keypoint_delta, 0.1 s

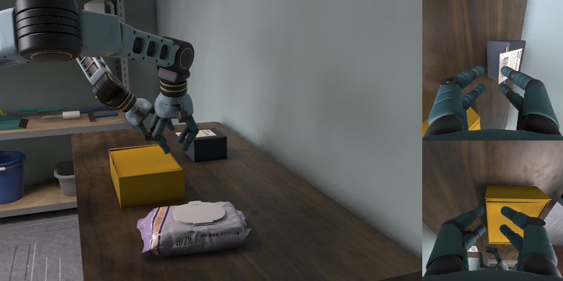R -92 296 1011, -5 96 27, -95 4 -32, 26, tips 19 -21 131, 19 21 131, -19 21 131, -19 -21 131. L -149 351 1328, 70 67 23, 64 -74 21, 26, tips 18 21 131, 19 -21 131, -19 -21 131, -19 21 131. Base. Camera 445, 0 28 96, 100 1 0

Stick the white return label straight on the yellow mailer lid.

R501500499498500498506500501t500500500i500500500m500500500r500500500 L501502502497503499503496501t500500500i500500500m500500500r500500500 B500500500
